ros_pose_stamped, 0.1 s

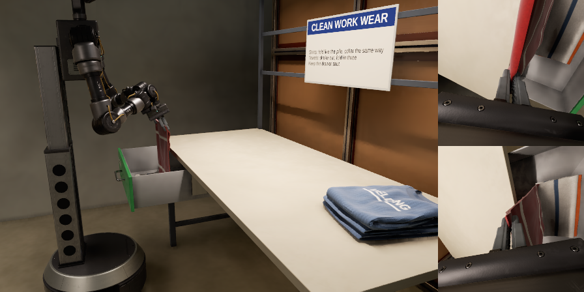R 430 -129 979, 40 -2 -92, -92 -6 -40, 5. L 413 123 978, 39 3 -92, -92 -3 -39, 6. Base. Camera 158 -1963 1340, 29 93 -24, 95 -30 -1
right_pose: {position: {x: 0.4300, y: -0.1293, z: 0.9792}, orientation: {x: -0.710, y: 0.675, z: -0.156, w: 0.131}}
right_gripper: {position: 0.0050}
left_pose: {position: {x: 0.4133, y: 0.1229, z: 0.9781}, orientation: {x: -0.705, y: 0.681, z: -0.130, w: 0.150}}
left_gripper: {position: 0.0061}
base: {forward: 0.0000, left: 0.0000, turn_left: 0.000}

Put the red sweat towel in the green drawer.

right_pose: {position: {x: 0.4218, y: -0.1294, z: 0.9718}, orientation: {x: -0.710, y: 0.680, z: -0.144, w: 0.115}}
right_gripper: {position: 0.0000}
left_pose: {position: {x: 0.4050, y: 0.1225, z: 0.9716}, orientation: {x: -0.714, y: 0.676, z: -0.115, w: 0.141}}
base: {forward: 0.0001, left: 0.0000, turn_left: 0.000}
